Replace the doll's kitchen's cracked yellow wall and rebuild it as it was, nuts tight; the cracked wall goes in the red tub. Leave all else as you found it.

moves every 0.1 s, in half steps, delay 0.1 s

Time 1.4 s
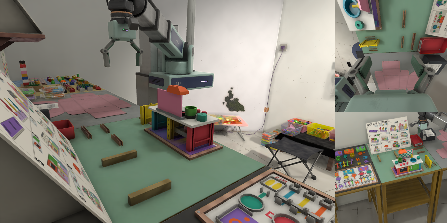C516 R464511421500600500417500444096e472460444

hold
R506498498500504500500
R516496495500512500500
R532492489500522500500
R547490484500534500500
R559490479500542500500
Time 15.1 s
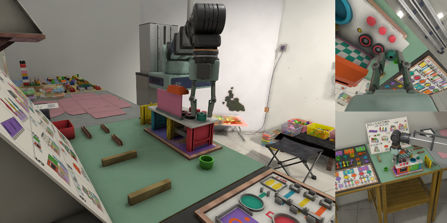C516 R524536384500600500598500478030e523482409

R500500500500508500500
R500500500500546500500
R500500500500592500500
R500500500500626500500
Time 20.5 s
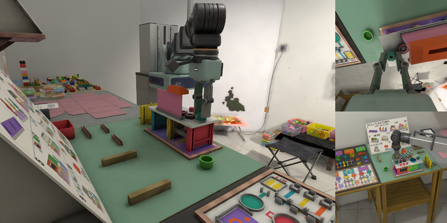C516 R524536384500600500459500591024e523482409

R500500500500356500500
R500500500500356500500
R500500500500356500500
R500500500500356500500
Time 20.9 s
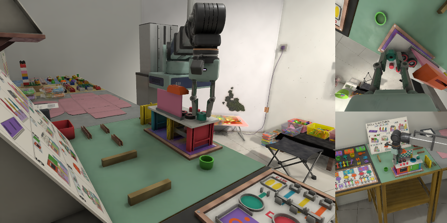C516 R524536384500600500405500531024e523482409

R500500500500356500500
R500500500500356500500
R500500500500356500500
R500500500500356500500
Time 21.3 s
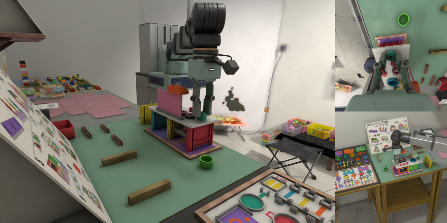C516 R524536384500600500419500441024e523482409

R500500500500356500500
R500500500500356500500
R500500500500356500500
R500500500500356500500
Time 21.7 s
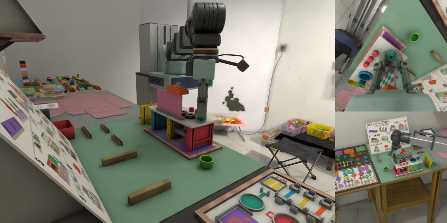C516 R524536384500600500489500401024e523482409

R500500500500354500500
R500500500500354500500
R500500500500356500500
R500500500500362500500
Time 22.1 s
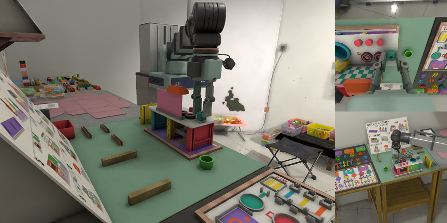C516 R524536384500600500566500425024e523481409

R500500500500388500500
R500500500500420500510
R500500500500456500507
hold
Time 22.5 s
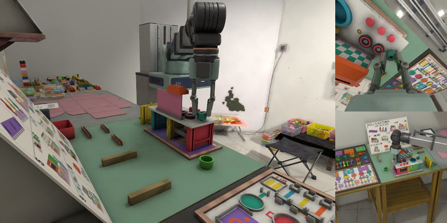C516 R524536384500600500597500474024e523481409

hold
R500500500500506500500
R500500500500544500500
R500500500500586500500
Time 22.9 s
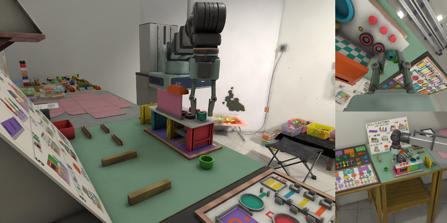C516 R524536384500600500598500480031e523481409

R500500500500618500500
R500500500500630500500
R500500500500634500500
R500500500500636500500
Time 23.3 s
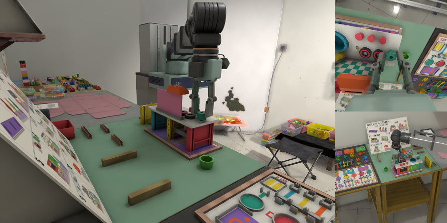C516 R524536384500600500573500432031e523481409

R500500500500636500500
R500500500500636500500
R500500500500634500500
R500500500500634500500
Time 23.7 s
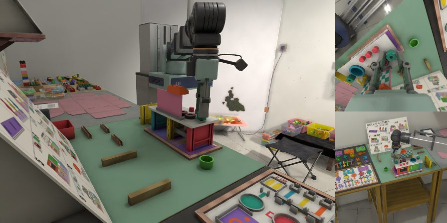C516 R524536384500600500494500400031e523481409

R500500500500634500500
R500500500500636500500
R500500500500636500500
R500500498500636500500
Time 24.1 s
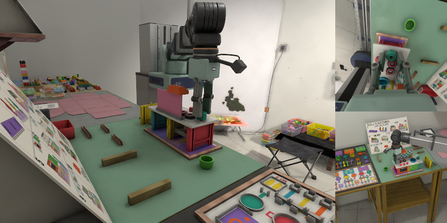C516 R524536384500600500425500434031e523481409

R500500498500634500500
R500500500500634500500
R500500500500636500500
R500500500500636500500
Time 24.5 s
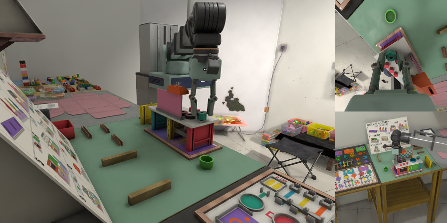C516 R524536384500600500400500505031e523481409

R500500500500636500500
R500500500500634500500
R500500500500634500500
R500500500500636500500
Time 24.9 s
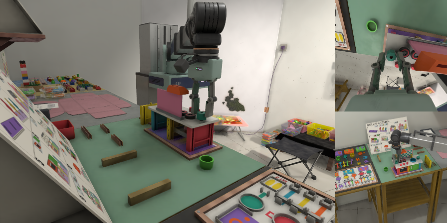C516 R524536384500600500426500568031e523481409

R500500500500636500500
R500500500500636500500
R500500500500634500500
R500500500500634500500
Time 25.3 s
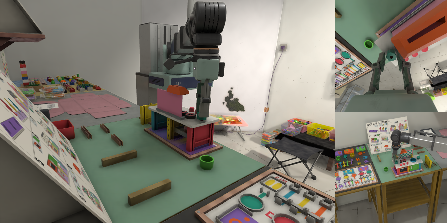C516 R524536384500600500505500600031e523481409

R500500500500636500500
R500500500498630500500
R500500500498604500500
R500500500500570500500
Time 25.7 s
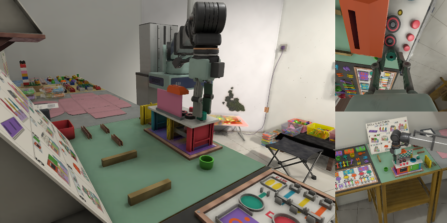C516 R524536384500600500567500574031e523481409

R500500500500538500500
hold
hold
R500500500500500500487
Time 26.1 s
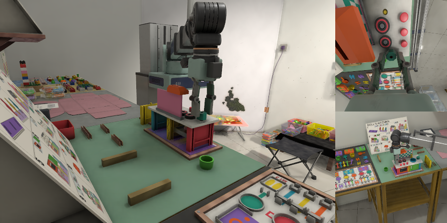C516 R524536384500600500587500549031e523481409

hold
hold
hold
hold
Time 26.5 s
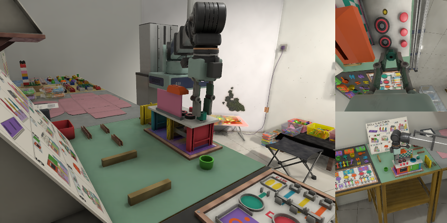C516 R524536384500600500587500550024e523481409

hold
R500500500500500500493
R500500500500500500504
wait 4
R500500500500454500500
R500500500500408500500
R500500500500372500500
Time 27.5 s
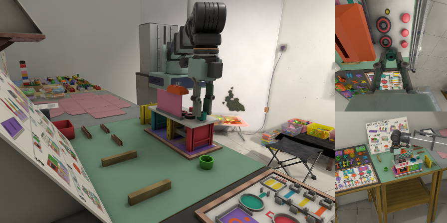C516 R524536384500600500580500560024e523481409

R500500500500360500500
R500500500500356500500
R500500500500356500500
R500500500500356500500
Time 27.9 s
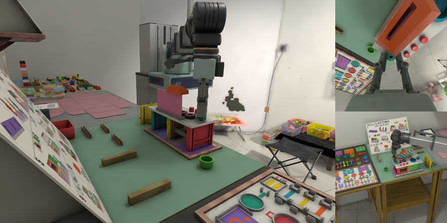C516 R524536384500600500513500599024e523481409

R500500500500356500500
R500500500500356500500
R500500500500356500500
R500500500500356500500
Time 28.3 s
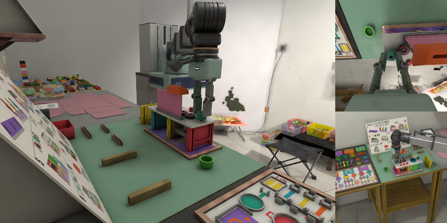C516 R524536384500600500435500576024e523481409

R500500500500356500500
R500500500500356500500
R500500500500356500500
R500500500500356500500
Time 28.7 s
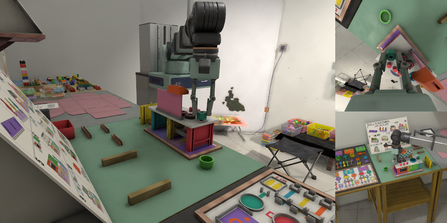C516 R524536384500600500401500514024e523481409

R500500500500356500500
R500500500500356500500
R500500500500356500500
R500500500500356500500
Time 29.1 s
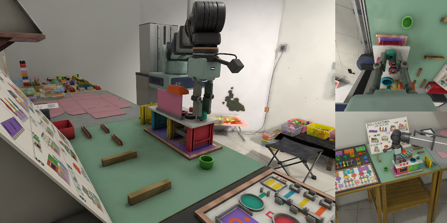C516 R524535384500600500430500429024e523481409

R500500500500354500500
R500500500500354500500
R500500500500356500500
R500500500500356500500
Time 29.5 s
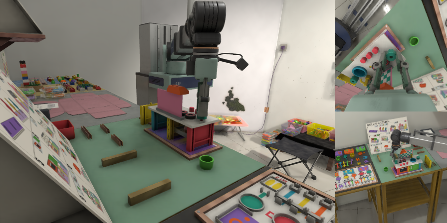C516 R524535384500600500507500400024e523481409

R500500500500356500500
R500500500500356500500
R500500500500360500500
R500500500500384500500
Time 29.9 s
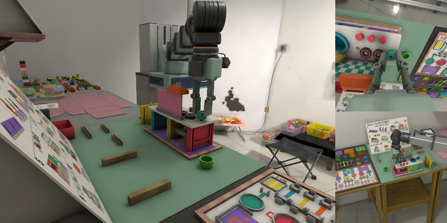C516 R524535384500600500578500438024e523481409

R500500500500416500510
R500500500500452500507
hold
hold
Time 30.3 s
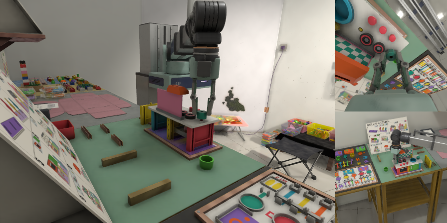C516 R524535384500600500598500478025e523481409

R500500500500506500500
R500500500500546500500
R500500500500592500500
R500500500500626500500
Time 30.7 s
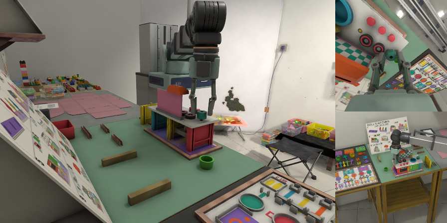C516 R524535384500600500595500469031e523481409

R500500500500640500500
R500500500500642500500
R500500500500644500500
R500500500500644500500
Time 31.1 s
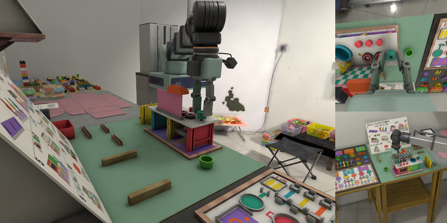C516 R524535384500600500553500415031e523481409

R500500500500644500500
R500500500500644500500
R500500500500644500500
R500500500500644500500
